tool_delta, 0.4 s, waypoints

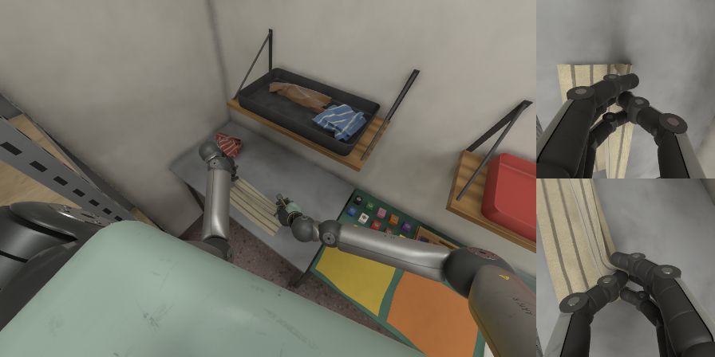R 58 722 368, -21 71 67, 78 -29 55, 0, tips 0 -6 145, 23 -6 144, 0 10 149, -23 -1 144. L -164 721 532, 17 95 27, 60 -31 73, 0, tips 0 1 143, 23 4 144, 0 -13 151, -23 2 144. Base. Head 23 54. Camera 829, 0 81 58, 100 0 0

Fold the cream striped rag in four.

R517553504500504501500t500512494i500499500m500487495r500500500 L502555495493502500500t500490494i500501500m500518493r500500500 B500500500 E499500
